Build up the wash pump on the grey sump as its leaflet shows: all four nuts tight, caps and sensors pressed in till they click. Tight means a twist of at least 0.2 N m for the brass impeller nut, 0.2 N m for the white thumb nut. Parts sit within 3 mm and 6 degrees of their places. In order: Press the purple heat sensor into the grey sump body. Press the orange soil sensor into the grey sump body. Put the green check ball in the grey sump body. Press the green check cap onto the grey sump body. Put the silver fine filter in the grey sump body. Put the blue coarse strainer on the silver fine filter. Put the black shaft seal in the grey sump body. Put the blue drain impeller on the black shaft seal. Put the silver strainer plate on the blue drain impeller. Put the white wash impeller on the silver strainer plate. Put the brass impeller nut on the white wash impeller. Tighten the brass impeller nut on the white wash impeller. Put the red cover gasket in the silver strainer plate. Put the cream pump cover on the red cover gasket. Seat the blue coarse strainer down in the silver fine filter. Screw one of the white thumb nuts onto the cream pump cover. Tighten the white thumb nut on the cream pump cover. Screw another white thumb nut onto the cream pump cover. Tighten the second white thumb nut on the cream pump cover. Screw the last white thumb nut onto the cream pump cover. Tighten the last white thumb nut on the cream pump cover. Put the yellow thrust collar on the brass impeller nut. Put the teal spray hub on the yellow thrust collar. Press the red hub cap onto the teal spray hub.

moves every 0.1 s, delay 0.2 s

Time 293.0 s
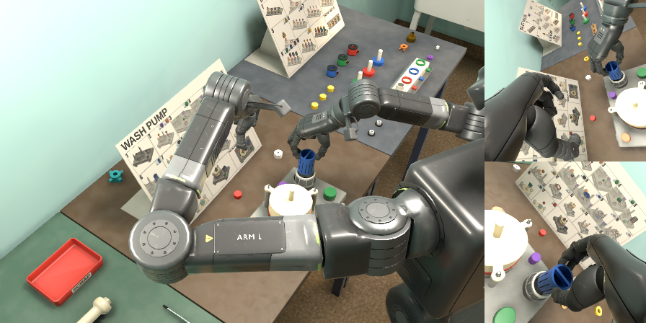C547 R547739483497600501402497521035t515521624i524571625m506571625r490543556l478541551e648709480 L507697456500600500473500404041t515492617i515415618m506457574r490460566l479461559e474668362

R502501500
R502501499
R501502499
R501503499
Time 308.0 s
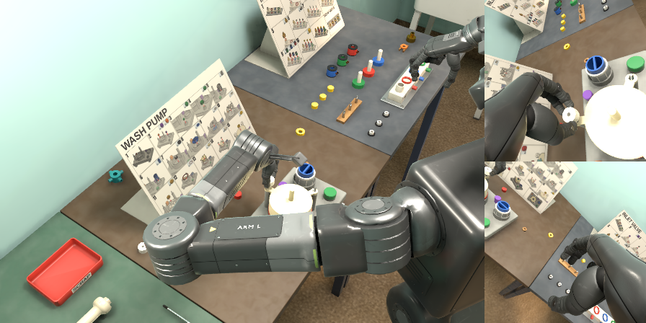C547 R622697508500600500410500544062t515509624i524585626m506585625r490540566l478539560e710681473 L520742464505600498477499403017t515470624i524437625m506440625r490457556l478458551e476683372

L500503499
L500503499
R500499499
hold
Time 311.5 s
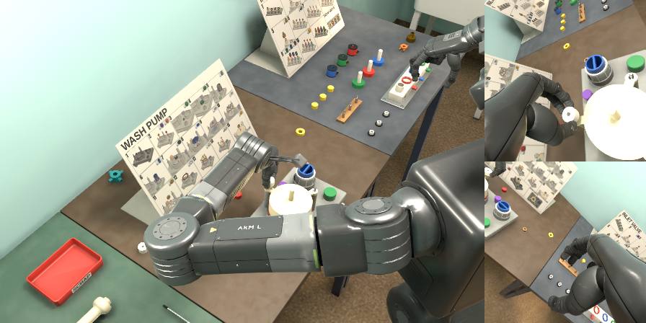C547 R622697508500600500410500544062t515509624i524585626m506585625r490540566l478539560e710681473 L521743464505600498477500403017t515470624i524437625m507439625r490457556l478458551e476684372

hold
hold
hold
hold
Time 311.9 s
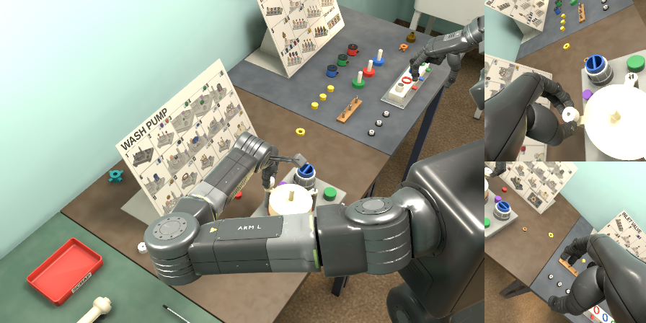C547 R622697508500600500410500544062t515509624i524585626m506585625r490540566l478539560e710681473 L521743464505600498477500403017t515470624i524437625m507440625r490457556l478458551e476684372

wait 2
L499502498
hold
L499502497
hold
L500502497t503488497
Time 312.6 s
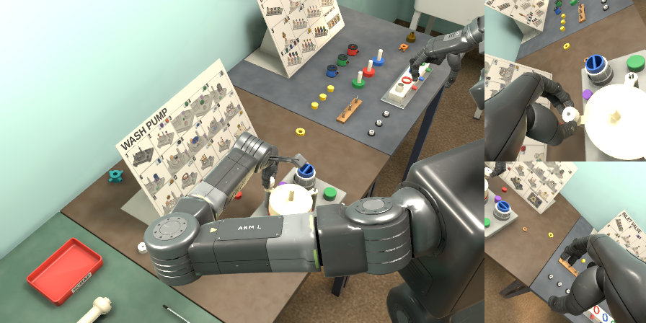C547 R622697508500600500410500544062t515509624i524585626m506585625r490540566l478539560e710681473 L520743464505600498477500403017t515470624i524437625m507439625r490457556l478458551e476684372

L501502498
L501502499
L501502500
L500502501
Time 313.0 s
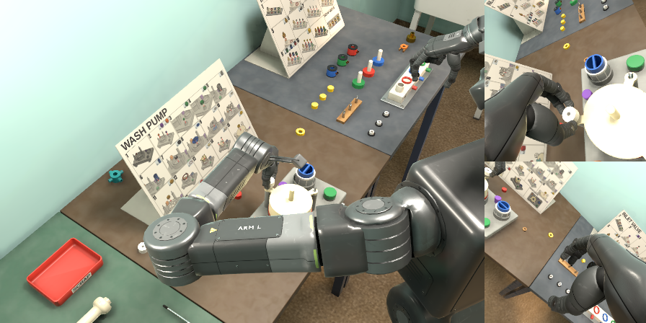C547 R622697508500600500410500544062t515509624i524585626m506585625r490540566l478539560e710681473 L521743464505600499477500403017t516470624i524437625m507439625r490457556l478458551e476684372

L499502500
L498502499
L498502498
hold
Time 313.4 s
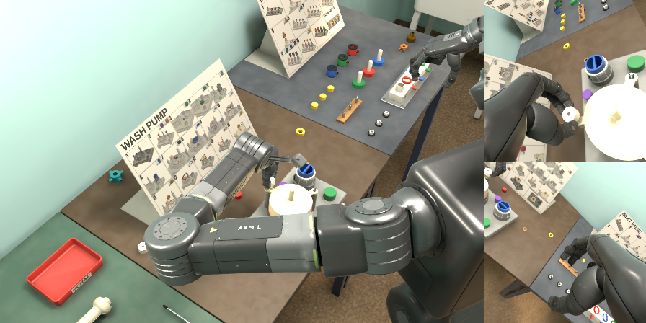C547 R622697508500600500410500544062t515509624i524585626m506585625r490540566l478539560e710681473 L520743464505600498477500403017t517470624i524437625m507440625r490457556l478458551e476684372

L500502498t500488497m499503499
hold
hold
hold
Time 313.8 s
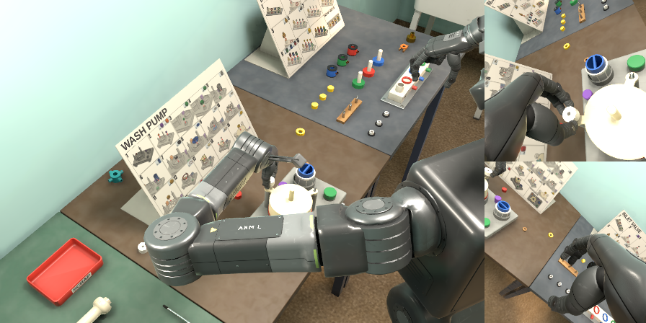C547 R622697508500600500410500544062t515509624i524585626m506585625r490540566l478539560e710681473 L520743464505600498477500403017t516470624i524437625m506440625r490457556l478458551e476684372

L500499498
L499497498
L499495499
L500493499
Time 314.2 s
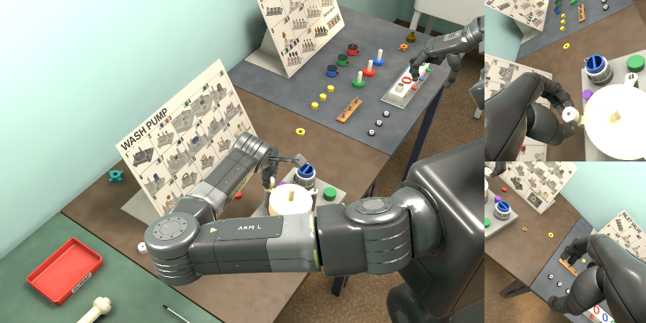C547 R622697508500600500410500544062t515509624i524585626m506585625r490540566l478539560e710681473 L521743464505600498477499403017t516470624i524437625m506440625r490457556l478458551e476684372

hold
hold
hold
L500500500
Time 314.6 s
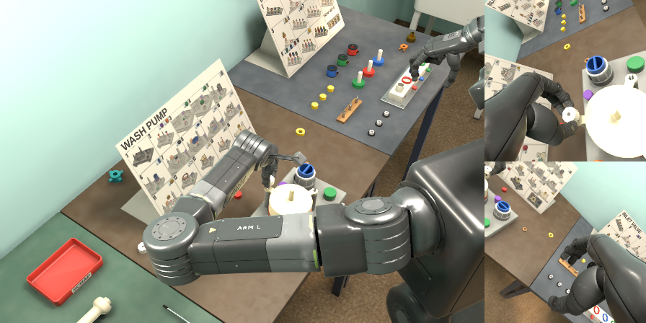C547 R622697508500600500410500544062t515509624i524585626m506585625r490540566l478539560e710681473 L520741463505600498477499403017t515470624i524437625m506440625r490457556l478458551e476683372

L500501501
hold
L500501500
L500502499
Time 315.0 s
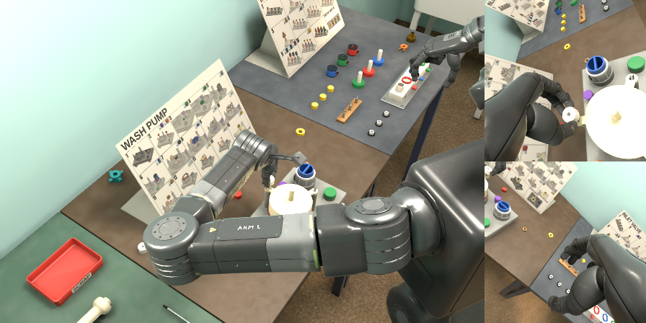C547 R622697508500600500410500544062t515509624i524585626m506585625r490540566l478539560e710681473 L520742464505600498477499403017t515470624i524437625m506440625r490457556l478458551e476684372

L500502499
L500502499
L500502499
L501503499
